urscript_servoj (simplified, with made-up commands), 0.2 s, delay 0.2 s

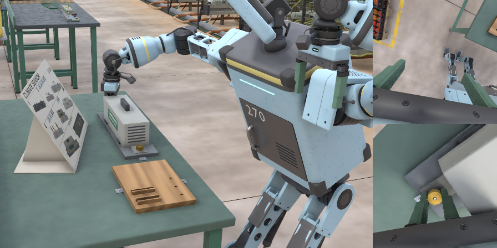R joints 75 97 -67 81 -83 75 17, 337 -692 33, 0 0 -100, 53 85 0, 25. L joints 31 118 36 114 -43 112 -138, 282 367 402, 0 0 -100, 0 -100 0, 110. Torso joints 429. Base. Camera 1114 1163 754, -49 -79 -36, -86 51 4
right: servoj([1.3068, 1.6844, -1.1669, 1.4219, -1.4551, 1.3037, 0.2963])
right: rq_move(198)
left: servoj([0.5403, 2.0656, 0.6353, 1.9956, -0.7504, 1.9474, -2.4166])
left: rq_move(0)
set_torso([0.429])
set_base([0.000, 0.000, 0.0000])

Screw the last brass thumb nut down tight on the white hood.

right: servoj([1.2607, 1.6872, -1.1292, 1.4241, -1.4490, 1.2970, 1.1057])
right: rq_move(209)
set_base([0.000, 0.000, 0.0002])
